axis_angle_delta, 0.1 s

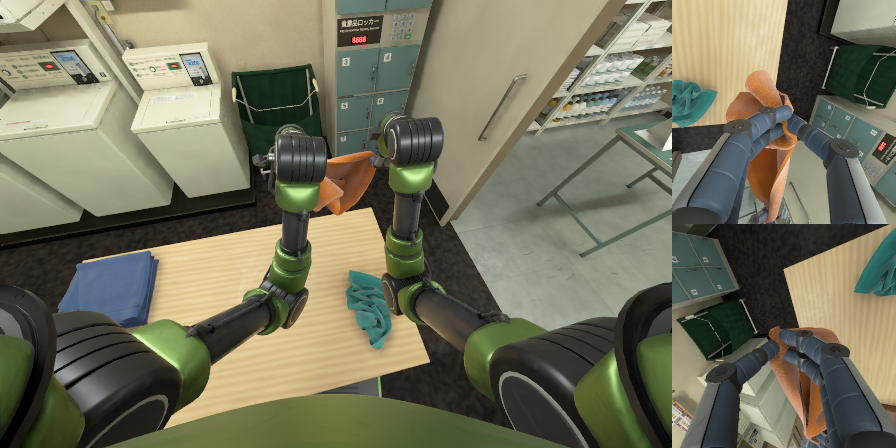R 598 -107 1338, 41 9 -91, -91 1 -41, 0, tips 0 -12 145, 12 3 146, -12 4 146. L 552 101 1338, 41 9 -91, 86 28 42, 0, tips 0 10 145, 12 0 146, -12 -5 147. Base. Head 0 57. Camera 110 5 1776, 54 0 -84, 0 -100 0

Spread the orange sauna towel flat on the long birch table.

right position: 0.0 -0.1 2.5; rotation: 0.21 -0.93 -0.31 0.1; thumb: 0.0 2.1 -1.1; index: 0.0 -1.6 -0.8; middle: 0.0 -1.7 -0.8
left position: 0.0 0.0 2.6; rotation: 0.05 0.07 1.00 0.1; thumb: 0.0 -2.2 -1.2; index: 0.0 1.7 -1.0; middle: 0.0 1.8 -1.0
base: 0.0 0.0 0.0
